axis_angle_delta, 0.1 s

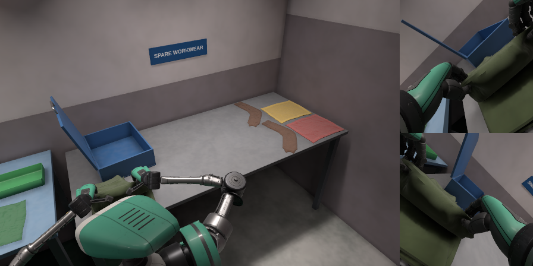R 600 -120 128, 40 5 -91, 89 19 40, 3, tips 17 41 123, 19 61 126, 3 57 126, -13 53 122, -27 53 109. L 603 79 127, 41 -5 -91, -89 19 -41, 2, tips 17 -44 122, 21 -62 125, 5 -61 126, -13 -56 121, -27 -57 109. Base. Camera -368 0 1003, 75 -36 -55, -46 -89 -4

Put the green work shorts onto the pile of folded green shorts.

right position: -1.1 -0.1 -1.1; rotation: -0.12 0.99 -0.03 1.7; gripper: 0.0; thumb: 0.2 2.7 -1.3; index: 0.0 -2.0 -0.8; middle: 0.1 -1.1 -0.5; ring: 0.0 -0.1 0.0; little: 0.0 0.0 0.0
left position: -1.2 0.0 -1.1; rotation: 0.26 0.96 -0.07 1.3; gripper: 0.0; thumb: 0.2 -2.3 -1.3; index: -0.1 1.6 -0.6; middle: 0.0 1.0 -0.4; ring: 0.0 0.0 0.0; little: 0.0 0.0 0.0
base: 0.0 0.0 0.0
